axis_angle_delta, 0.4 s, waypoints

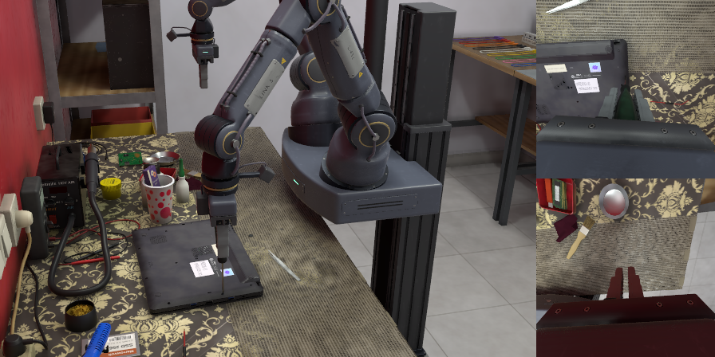R 341 -377 233, 0 0 -100, 0 -100 0, 8. L 421 398 129, 0 0 -100, 8 100 0, 26. Base. Camera 588 1452 747, -22 -89 -41, -97 23 1

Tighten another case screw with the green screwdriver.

right position: 0.0 0.0 0.0; gripper: 0.9
left position: 0.0 0.0 -0.4; rotation: 0.00 0.00 -1.00 17.0; gripper: 0.0
base: 0.0 0.0 0.0
